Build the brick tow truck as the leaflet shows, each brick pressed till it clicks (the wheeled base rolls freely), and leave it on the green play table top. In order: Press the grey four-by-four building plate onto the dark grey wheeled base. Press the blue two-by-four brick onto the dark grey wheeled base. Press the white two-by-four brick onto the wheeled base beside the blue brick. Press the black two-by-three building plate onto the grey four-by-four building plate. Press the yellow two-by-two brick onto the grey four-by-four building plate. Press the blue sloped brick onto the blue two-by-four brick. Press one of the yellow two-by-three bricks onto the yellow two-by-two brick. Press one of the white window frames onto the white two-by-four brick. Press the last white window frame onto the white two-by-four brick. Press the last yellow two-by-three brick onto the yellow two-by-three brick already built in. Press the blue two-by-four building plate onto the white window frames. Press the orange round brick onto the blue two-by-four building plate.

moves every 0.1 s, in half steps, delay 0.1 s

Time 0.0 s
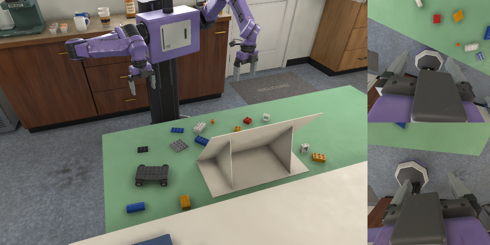C538 R446650511500600500415500447094e367606539 L568640522500600500416500446094e552559600

hold
L506504514500496500500
L517510538500492500500
L533520573500486500500
L548530605500480500500
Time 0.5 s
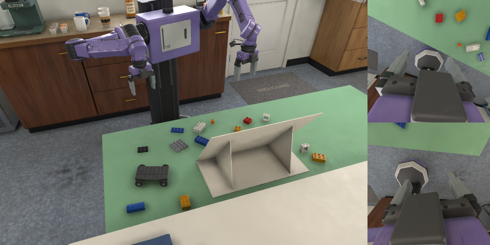C538 R446650511500600500415500447094e367606539 L572643529500600500419500442094e553557603

L559536627500476500500
L563538637500474500500
L564540643500472500500
L563540642502472501500
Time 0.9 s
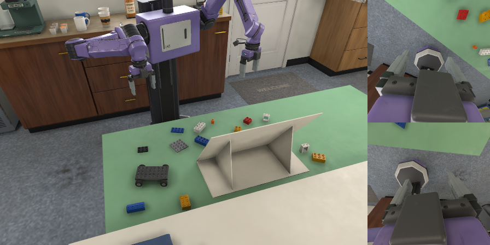C538 R446650511500600500415500447094e367606539 L581648549500600499427500432094e557549616

L561540641502472501500
L561538636502472501500
L554534619503476499500
L542526593501482498500
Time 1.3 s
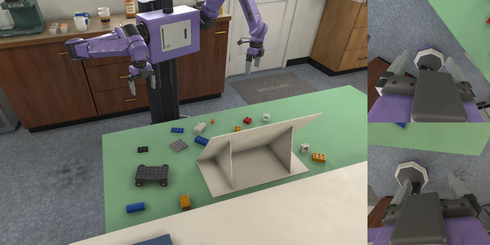C538 R446650511500600500415500447094e367606539 L591655572500600499439499421094e561546628

L527518561501488498500e512498529
hold
hold
hold
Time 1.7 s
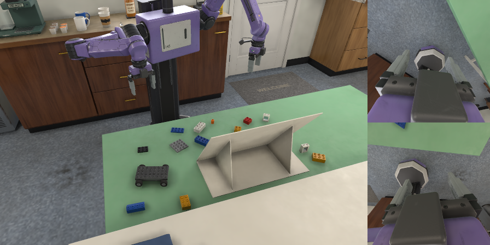C538 R446650511500600500415500447094e367606539 L595657579500600500443500418094e562545632

hold
B501500500
B507500497
B518500493
B530500488
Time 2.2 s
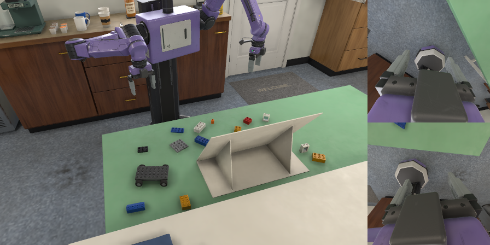C538 R446649510501600500415500448094e368606537 L596657576501600499442500418094e564545628

B541499484
B550499480
B557499479
B562499477
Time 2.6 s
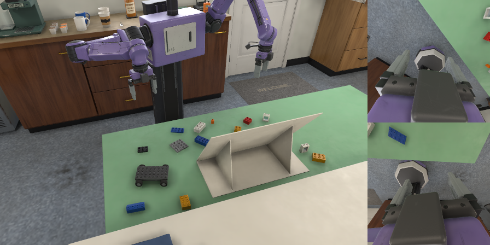C538 R450650495500600500413500452094e374606525 L602657555500600500439500421094e574545605

R500500500 B565498474
B566498474
B564499476
B560499479
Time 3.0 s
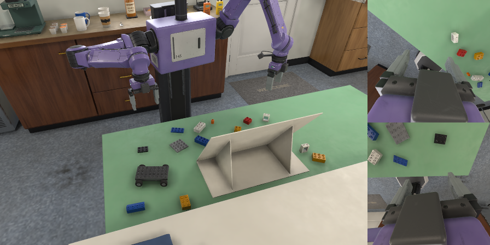C538 R453650473500600500409500458094e380606508 L610657520500600500433500426094e586545573

L499498502 B554499479
B545499482
L498498504 B535499487
R498498504 B524500491
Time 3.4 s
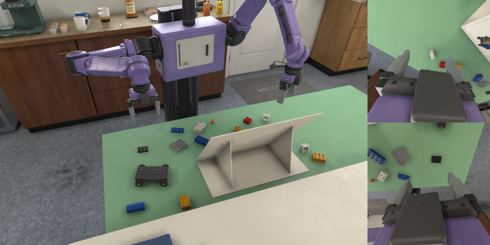C538 R455650453500600500407500464094e383606496 L615657491500600500428500430094e593545549

B512500496
hold
hold
hold
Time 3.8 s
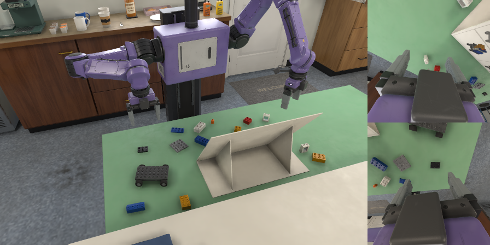C538 R456650452500600500406500465094e384606494 L615657489500600500428500431094e594545546

hold
hold
hold
hold
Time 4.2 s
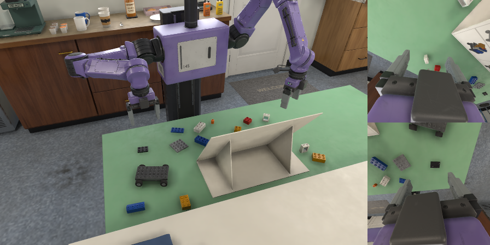C538 R456650451500600500406500465094e384606494 L615657488500600500428500431094e594545546

R520514497500496500500
R543532490500490500500
R573556488500484500500
R596574493500478500496
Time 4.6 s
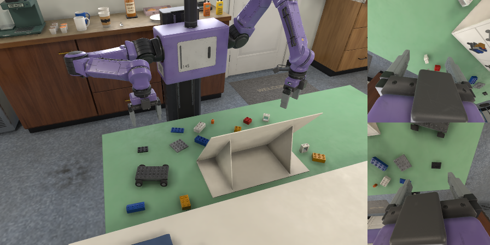C538 R461654450500600500408500461094e387599489 L615657488501600500428500431094e593545546

R606588511500474500500
R607594532498474499495e591452414
R596590549499474497500
R582582555500478496497
